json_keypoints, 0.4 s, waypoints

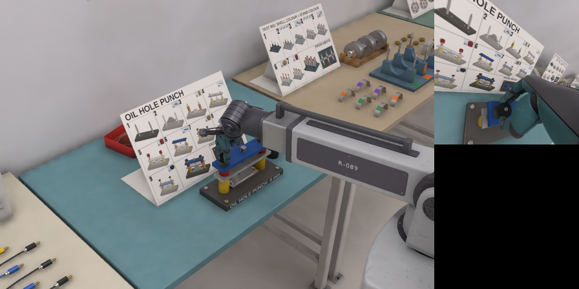R 676 -48 977, 1 1 -100, 74 -68 0, 24, tips 8 27 121, 26 62 122, 8 69 123, -8 29 66, -17 31 57. Base. Camera -89 909 1858, 52 -64 -57, -77 -64 0
{"arm": {"points": [675.2, -48.4, 1097.3, 659.8, -32.8, 977.2, 692.2, -62.6, 977.3], "thumb": [8.2, 26.6, 121.1], "index": [26.2, 61.7, 122.4], "middle": [7.7, 69.4, 123.3], "ring": [-7.9, 28.7, 65.5], "little": [-16.8, 31.3, 56.5]}, "base": [0.0, 0.0, 0.000]}

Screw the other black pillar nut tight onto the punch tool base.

{"arm": {"points": [673.0, -48.6, 1123.6, 649.1, -26.1, 1003.7, 696.9, -70.5, 1003.6], "thumb": [12.8, 16.5, 120.9], "index": [25.5, 78.1, 122.4], "middle": [6.7, 79.9, 123.0], "ring": [-8.9, 29.7, 70.5], "little": [-17.3, 30.8, 63.7]}, "base": [-0.3, -0.4, 0.000]}
